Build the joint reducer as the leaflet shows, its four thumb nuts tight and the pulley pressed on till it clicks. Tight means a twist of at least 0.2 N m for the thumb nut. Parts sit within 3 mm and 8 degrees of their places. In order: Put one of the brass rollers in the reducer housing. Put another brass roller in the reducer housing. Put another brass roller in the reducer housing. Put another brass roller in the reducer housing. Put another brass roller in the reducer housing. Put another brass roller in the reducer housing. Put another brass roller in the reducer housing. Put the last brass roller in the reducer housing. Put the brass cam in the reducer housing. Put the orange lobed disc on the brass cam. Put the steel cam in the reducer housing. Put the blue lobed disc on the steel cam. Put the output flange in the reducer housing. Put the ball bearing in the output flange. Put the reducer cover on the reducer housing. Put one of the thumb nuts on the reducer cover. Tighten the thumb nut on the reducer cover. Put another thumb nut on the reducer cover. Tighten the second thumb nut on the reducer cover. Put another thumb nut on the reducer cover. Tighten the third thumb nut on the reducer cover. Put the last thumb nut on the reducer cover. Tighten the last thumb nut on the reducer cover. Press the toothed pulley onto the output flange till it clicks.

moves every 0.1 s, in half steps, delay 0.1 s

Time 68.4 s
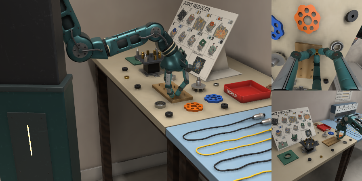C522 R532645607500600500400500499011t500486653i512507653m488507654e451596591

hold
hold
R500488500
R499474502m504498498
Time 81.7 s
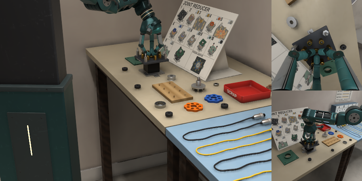C522 R514632688500600500418500558010t500487650i512507650m489506650e463564644

R500492500t500497501i506503501m496502501
R498482499499498502500i505503501
R501468496
R505460484500498500500i500500501
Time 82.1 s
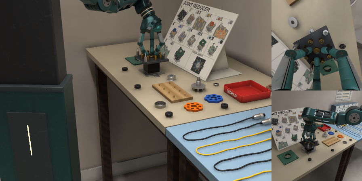C522 R514631688500600500418500558030t500476653i520511652m480512653e463564643

R517472455500502500500i499499500
R528490423500506500500
R534506405500510500500
R536514399500512500500
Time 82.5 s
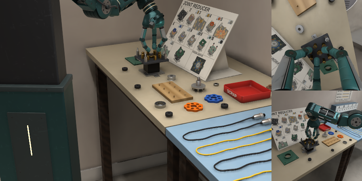C522 R517624679500600500419500558031t500476653i521512653m480512652e463572636

R536516399500514500500
R535518401498514499500
R535518401497512500500
R536518399499512502500
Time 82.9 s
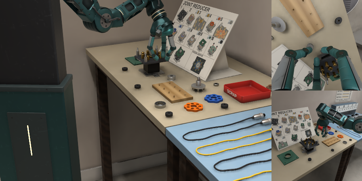C522 R525627657501600501425500566031t500476653i521512652m480512652e465580623

R538516401500514500500
R537516402498514499500
R535518401498512499500
R535516401500512500500
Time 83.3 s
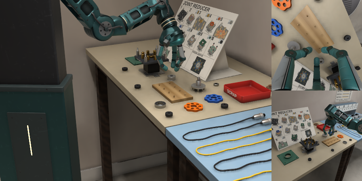C522 R533631635500600500432500573031t500476653i521512652m480512652e467584612

R535516401500512500500
R536516399498514499500
R536516399498514499500
R537516402498512499500
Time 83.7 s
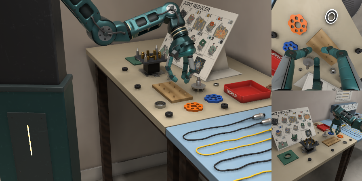C522 R541635613500600500440500580031t500476653i521512652m480512652e470585603

R532516411500510500500
R528518423500510500500
R519524449
R509526474
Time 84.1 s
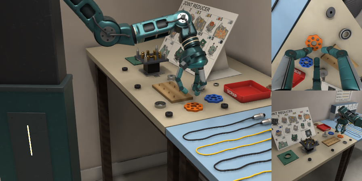C522 R549639593499600501446499584031t500476653i521512652m480512652e475583595

R502518491
hold
hold
hold
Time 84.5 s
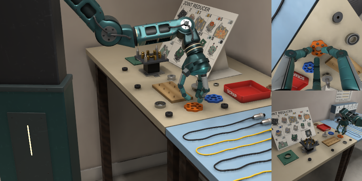C522 R550643589500600500447500585031t500476653i521512652m480512652e476583594

Rt500510500
hold
hold
hold
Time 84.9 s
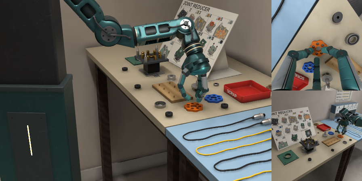C522 R550643589500600500447500585026t500484653i521512652m480512652e475583594

hold
hold
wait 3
R500510500
R499520502500500497500
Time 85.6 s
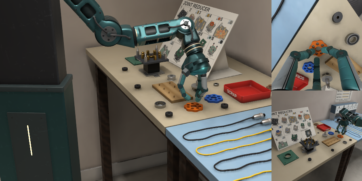C522 R550643589500600500447500585024t500486653i521512652m480512652e475583594

R500522503
R500522503
R502520501
R500520500
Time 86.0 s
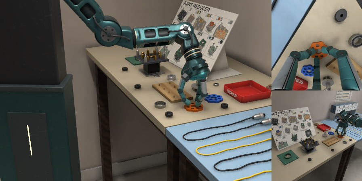C522 R550648590501600500447501585024t500486653i521512652m480512652e475583594

R500512500
hold
Ri502501502
Ri502501503
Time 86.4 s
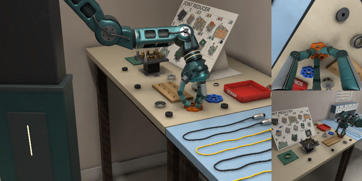C522 R550649590501600500447501585023t500486653i519511651m480512652e476583594

Rt500503500i500500501m502499500
Rt500505500i497498501m504498500
Rt500506500m504498500
Rt500506500i497498501m505497500
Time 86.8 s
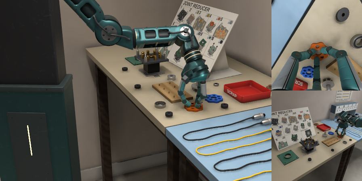C522 R550649590501600500447501585019t500489653i518510652m481511653e476583594

Rt500503499i499500500m502499499
Rt500507496i494497497m508496496
Rt500511493i489493494m513492493
Rt500514492i485492493m517490491
Rm517490491
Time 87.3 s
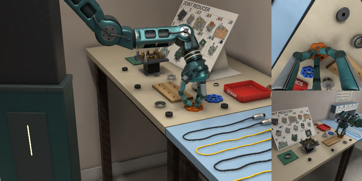C522 R550649590501600500447501585014t500491653i513508650m481511653e476583594

Ri496498498
hold
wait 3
Rt500496499i507504504m497502500
Rm496502500
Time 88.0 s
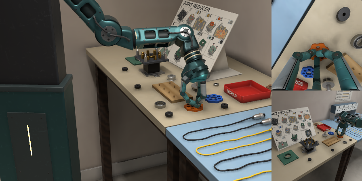C522 R550649590502600500447501585009t500491653i506503646m481511653e476583594

Rt500496499i507504503
R498502499t500495499i506503502m495503501
Rt500495501i507504503
Ri507504503
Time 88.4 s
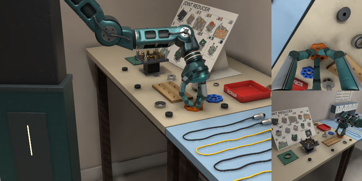C522 R550650590501600500447501585019t500485651i512507649m478513653e476583594

Rt500499501i507504503m500500501
Rt500499502i507504503m503498501
Ri507504503
Rt500498502i508504503m504498500
hold
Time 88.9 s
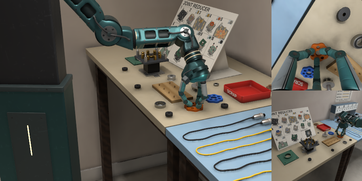C522 R550649590501600500447501585021t500485653i516509650m480512654e476583594

hold
R498500499
R498494499
R498486499t500499499i505503502m498501500
R500476500t500500498i503502500m497502499
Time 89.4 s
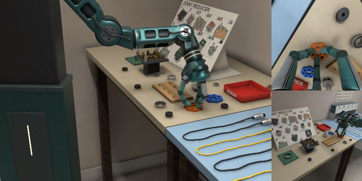C522 R550649590501600500447501585024t500483654i520512652m481511654e475583594

R499472502t500501499i500500499
R499472502
R498482499
Rt500501500
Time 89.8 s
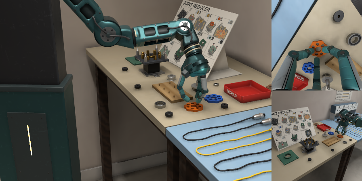C522 R550643590501600500447501585028t500483652i523513652m479512653e475583594

hold
hold
R502510501
R502520501499502502500
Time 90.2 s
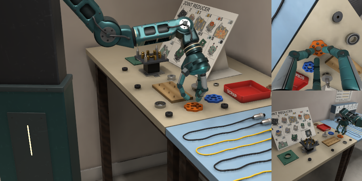C522 R550642590501600500447501585028t500484652i523513652m479512653e475583594

R500524500499504502500
R500524500
R499524502500502500500
R499520502
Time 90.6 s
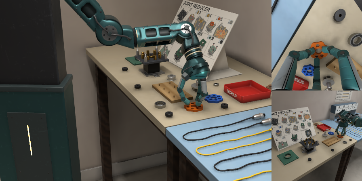C522 R550647590500600499449501586028t500484652i523513652m479512653e476582594

R500510500
Ri500500501m498501500
Rm497502500
Rm496502500
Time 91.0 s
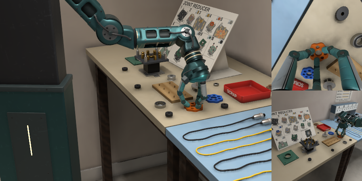C522 R550650590500600499449501586027t500484652i522513652m479512652e477582594

Rt500502500i498499500m502499500
Rt500505500i496498500
hold
Rt500503500i496498500m503498501
Rt500499500i499500500
Rm501499500
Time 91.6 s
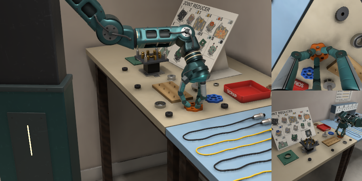C522 R550650590500600499449501586022t500488653i519511653m480511653e477582594

Rt500506497i493496497m505497497
Rt500508497i491495496m507496496
hold
Rt500506497i491495496m508496496
Rt500507497i490494495m509495496
R500502500t500508496i489493494m510494495
R499490502t500509496i487493494m511494495
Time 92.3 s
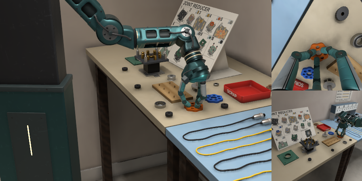C522 R550650590500600499449501586020t500490652i519511653m481511652e477582594

R498478506i486492493m512493494
R492470527500494500500t500510495i485492493m513492494
R482468549502488501500t500511494i484491492m514492493
R473470572502484501500
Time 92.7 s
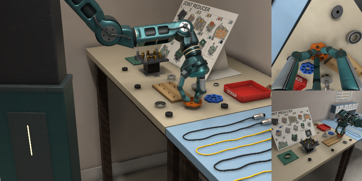C522 R549645594500600500446501584019t500490652i519511653m481511652e475583595

R469470587500482500500
R467470593499480502500
R467470596499478502500
R467472596502478501500
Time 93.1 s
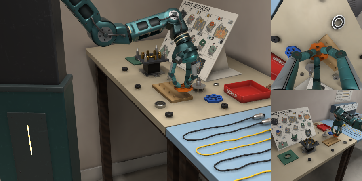C522 R542638613500600499435501576019t500490652i519511653m481511652e470585602

R466472595502478501500
R466470595502480501500
R467470596500480500500
R467470596500478500500
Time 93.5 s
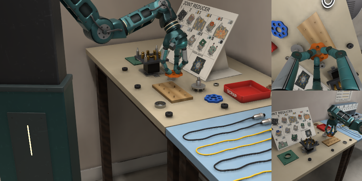C522 R535632631500600499425500566019t500490652i519511653m481511652e466585610

R467470596502478501500
R466470595502480501500
R466470595502480501500
R466470595500478500500
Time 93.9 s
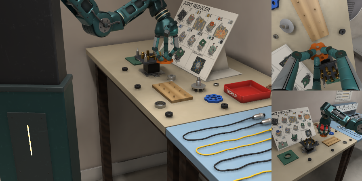C522 R527625655500600499414500551019t500490652i519511653m481511652e464582620

R466470597500478500500
R467472596502478501500
R469474594502480501500
R471492581500482500500
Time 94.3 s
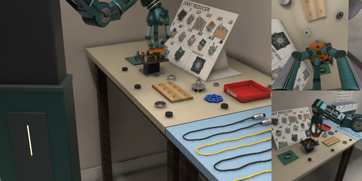C522 R519619676500600499407500536019t500490652i519511653m481511652e463576631

R477514563500486500500
R486530535
R497532510
R500522500
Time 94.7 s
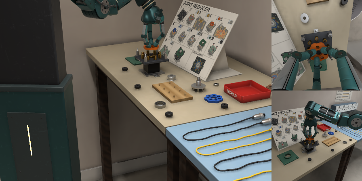C522 R515622688500600499404500528019t500490652i519511653m481511652e462570639

hold
hold
hold
R501508498503500500500
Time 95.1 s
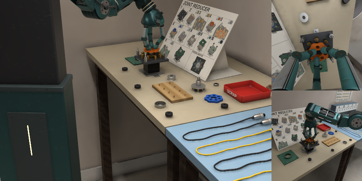C522 R515624687500600499404500529019t500490652i519511653m481511652e461571639

R501516498
R500514497
R500510500
R500508500
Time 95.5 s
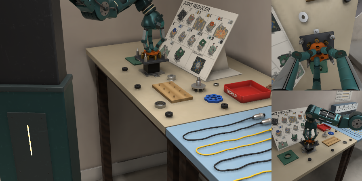C522 R515627687500600500404500529019t500490652i519511653m481511652e461572638

R500508500
hold
hold
hold
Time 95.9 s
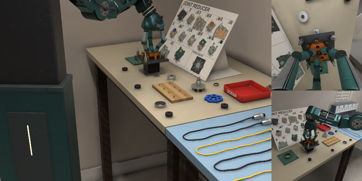C522 R515628687500600500404500529019t500490652i519511653m481511652e461572638

R500504500
R500510500
R500512500
R500510500
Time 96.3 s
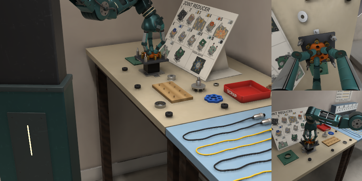C522 R515630687500600500404500529019t500490652i519511653m481511652e461572638

R500512500
R500512500
hold
hold
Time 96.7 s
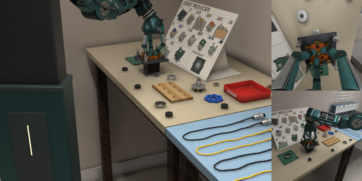C522 R516632687500600500404500529019t500490652i519511653m481511652e461571638

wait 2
Rt500496500i501500500m497502500
Rt500495500m496502500
Rt500495500
hold
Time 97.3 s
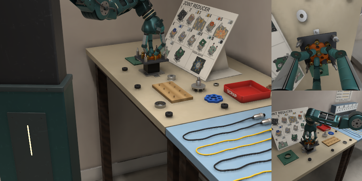C522 R515632687500600500404500529022t500487652i518511652m480512652e461571638

Rt500500501m501500500
Rt500503501i501501501
Rt500504501
hold
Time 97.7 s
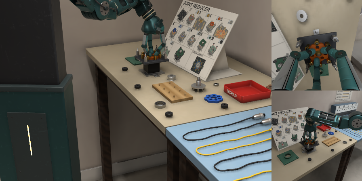C522 R515632687500600500404500529023t500487652i518511652m479512652e461571638

Rt500503499i502501501
Rt500502498
Rt500500498
Rt500498498i501501500
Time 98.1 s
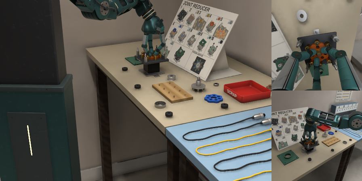C522 R516632687500600500404500529021t500489652i519511653m479512652e461571638

Rt500497499
R500500497t500497500i501501499
R498488496t500499501
R498474493t500502502
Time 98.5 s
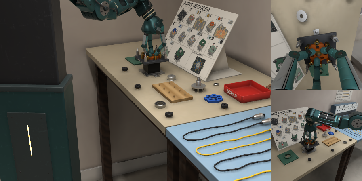C522 R515632687500600500404500529023t500486651i518511652m479512652e461571638

R497456488
R493444482t500500501
R491432478500502500500
R491430476
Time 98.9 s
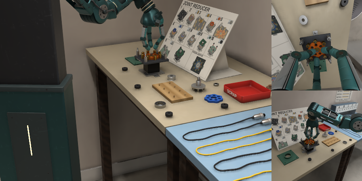C522 R515623685500600501404500529023t500488653i520511652m479512652e460574636

R493442480500502500500t500499500
R495460486
R498480493
hold
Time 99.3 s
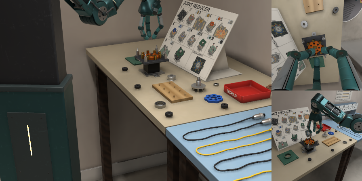C522 R513610680501600501405500530024t500486653i520511652m479512652e460575634

hold
hold
B502500496
B506500486
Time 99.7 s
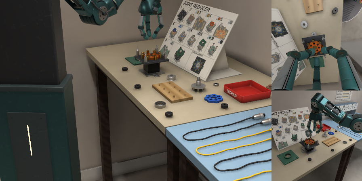C522 R513610680500600501405500530024t500486653i520511652m479512652e460575634

B512500473
R503502502 B518499460
B524499448
B528499440
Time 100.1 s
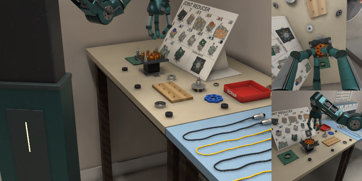C522 R522610677501600501407500537024t500486653i520511652m479512652e466575636

B531498433
R503500500 B533498427
R502500497 B534498426
B534498427
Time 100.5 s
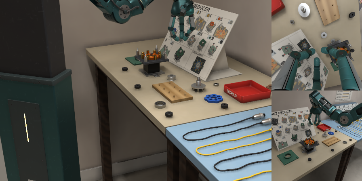C522 R548610667501600501418500557024t500486653i520511652m479512652e482575639

B532498429
B530498435
B526498443
R498498499 B522499453
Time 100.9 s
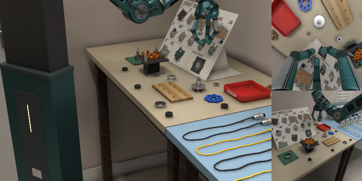C522 R570610653501600500432500573024t500486653i520511652m479512652e499575639

B517499465
R497498500 B511499477
B504499490
R496498502
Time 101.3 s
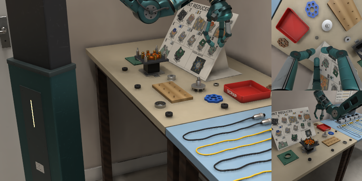C522 R578610645500600500439500579024t500486653i520511652m479512652e508575638

hold
hold
hold
hold
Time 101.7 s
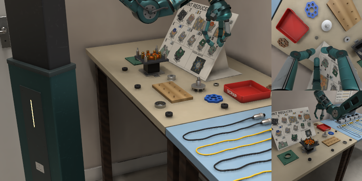C522 R577610645501600501439500579024t500486653i520511652m479512652e508575638

R504502498500504500500t500491499m501499500 B500500500
R505510494500510500500t500491499
R511540488500514500500t500493500
R515572486500516500500
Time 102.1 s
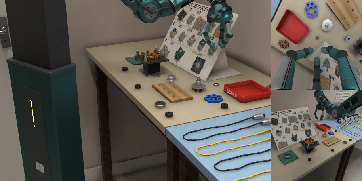C522 R579612644501600500443500582029t500478652i520511652m480512652e509574638

R515594486500518500500
R513600490500518500500
R500592500500514500500
R489576512500510500500
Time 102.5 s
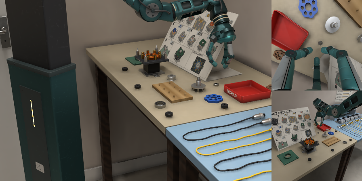C522 R581632641500600500454500589029t500477652i520511652m480512652e510573637

R482556517
R484536515
R490520510
hold
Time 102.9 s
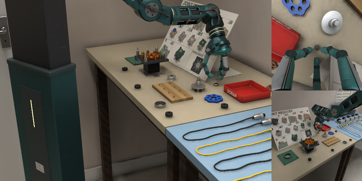C522 R578644645500600500457500590029t500477652i520511652m480512652e510573638

R500500500500502500500
hold
hold
R500514497498500499500
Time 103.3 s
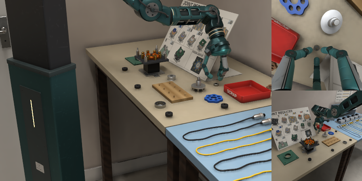C522 R578644645500600500458500591029t500477652i520511652m480512652e510573639

R500528497498502499500
R500526497
R500518500
R500516500
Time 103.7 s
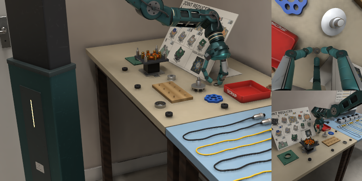C522 R578649644500600500459501591029t500477652i520511652m480512652e511572639

R500512500
R500506500
hold
hold
